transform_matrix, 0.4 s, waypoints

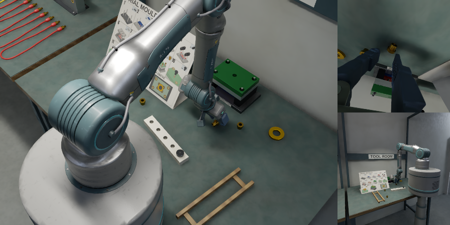R 548 41 46, 44 1 -90, -8 100 -2, 35. Base. Camera -178 -449 1156, 43 44 -79, 71 -70 0
matrix: -0.896 -0.078 0.438 0.548 -0.080 0.997 0.014 0.041 -0.438 -0.023 -0.899 0.046; gripper: 0.035
base: 0.000 0.000 0.000

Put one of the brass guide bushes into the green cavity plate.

matrix: -0.986 0.035 0.162 0.555 0.036 0.999 0.005 0.042 -0.161 0.011 -0.987 0.044
base: 0.000 -0.001 0.000
